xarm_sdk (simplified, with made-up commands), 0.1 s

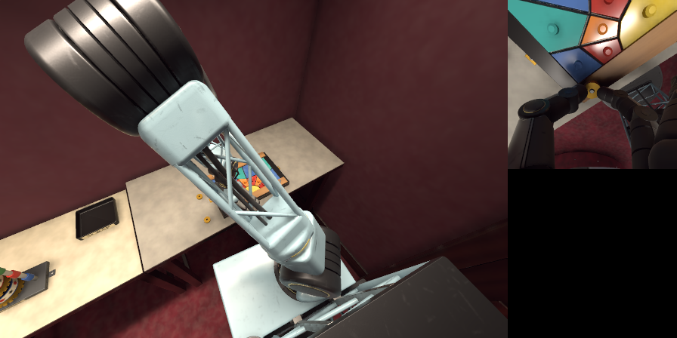R 431 104 919, 1 0 -100, -57 -82 -1, 13, tips 0 -20 174, 30 117 163, 0 17 175, -30 115 165. Base. Head -24 52. Camera 9 173 1706, 57 -25 -79, -40 -92 0
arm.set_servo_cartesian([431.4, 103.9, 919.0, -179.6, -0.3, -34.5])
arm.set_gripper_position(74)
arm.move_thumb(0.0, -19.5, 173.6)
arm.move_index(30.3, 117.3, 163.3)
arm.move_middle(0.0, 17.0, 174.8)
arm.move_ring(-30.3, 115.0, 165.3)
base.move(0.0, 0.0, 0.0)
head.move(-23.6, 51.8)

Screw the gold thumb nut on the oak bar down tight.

arm.set_servo_cartesian([431.6, 104.6, 916.1, -179.7, -0.3, -34.2])
arm.set_gripper_position(0)
arm.move_thumb(0.0, -4.6, 167.6)
arm.move_index(30.3, 109.3, 169.3)
arm.move_middle(0.0, -7.0, 164.8)
arm.move_ring(-30.3, 109.8, 168.9)
